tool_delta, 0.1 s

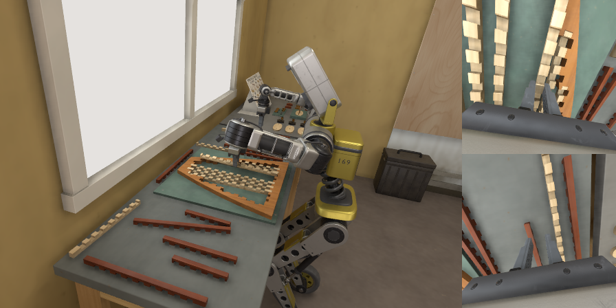R 225 567 1662, 0 100 0, 30 0 95, 25. L 73 617 1233, 4 97 24, 30 -24 92, 15. Base. Camera 670, 3 42 91, 100 -8 0

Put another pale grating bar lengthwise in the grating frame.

R500500500 L497500502500500500485 B500500500
